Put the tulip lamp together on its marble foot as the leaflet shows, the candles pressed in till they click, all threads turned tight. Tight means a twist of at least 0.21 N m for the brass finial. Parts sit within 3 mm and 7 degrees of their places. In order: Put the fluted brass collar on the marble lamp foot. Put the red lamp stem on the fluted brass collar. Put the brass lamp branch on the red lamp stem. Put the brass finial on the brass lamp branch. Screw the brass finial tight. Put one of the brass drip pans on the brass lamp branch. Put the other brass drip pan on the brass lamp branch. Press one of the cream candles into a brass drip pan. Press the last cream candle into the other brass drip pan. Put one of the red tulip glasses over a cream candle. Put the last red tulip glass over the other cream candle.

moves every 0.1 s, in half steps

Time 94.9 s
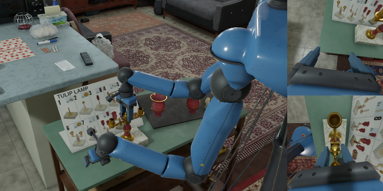C533 R483724541500600500424500565038e563677534 L455729475472582550586498550094e549700438

R499502503500392500500
R499502503500392500500
R500504504500390500500
R502504504499390498500
R501502502499392498500
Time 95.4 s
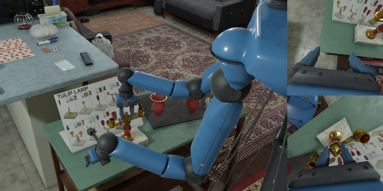C533 R483724541500600500405500468038e563677534 L455729475472582550586498550094e549700438

R499502503500390500500
R499504503500390500500
R501504502500392500500
R501502502500392500500
R500504504500390500500
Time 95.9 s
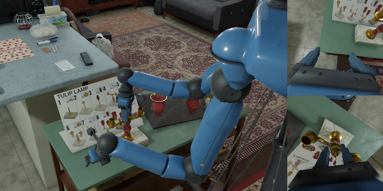C533 R483724540500600500480500402038e563677534 L455729475472582550586498550094e549700438

R500504504500390500500
R500502504500392500500
R501502502500392500500
R501504502500392500500
R499504503500390500500
